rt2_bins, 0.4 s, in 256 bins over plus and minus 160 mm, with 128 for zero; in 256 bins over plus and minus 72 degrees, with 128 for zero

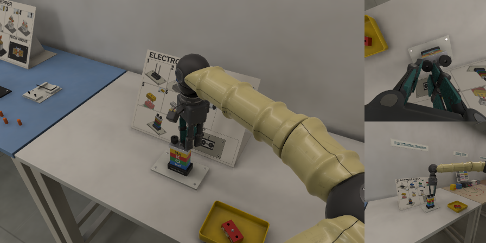R 752 -28 142, 0 0 -100, 50 86 0, 23. Base. Camera 200 -351 744, 65 41 -64, 54 -84 1

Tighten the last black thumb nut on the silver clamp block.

0 125 124 128 128 128 80 255 128 128 128
